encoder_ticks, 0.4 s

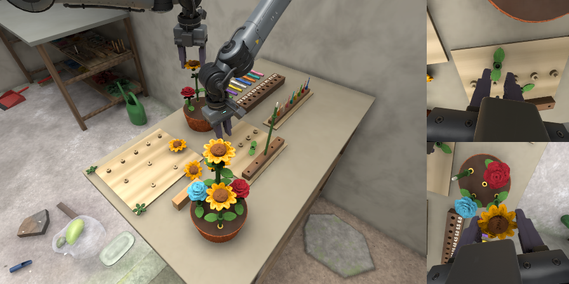R joints 4 20 -103 105 11 -85 120, -2 18 225, 1 0 -100, -50 -87 0, 55. L joints 7 13 -74 69 -15 -64 -79, 194 56 67, 3 14 -99, -24 96 13, 24. Torso joints 782. Base. Camera 723 -150 601, -67 22 -71, 32 95 -2
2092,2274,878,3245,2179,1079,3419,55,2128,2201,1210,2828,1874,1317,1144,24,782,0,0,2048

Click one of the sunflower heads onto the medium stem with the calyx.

2079,2251,883,3190,2179,1110,3416,45,2128,2201,1210,2829,1874,1317,1144,24,782,0,0,2048
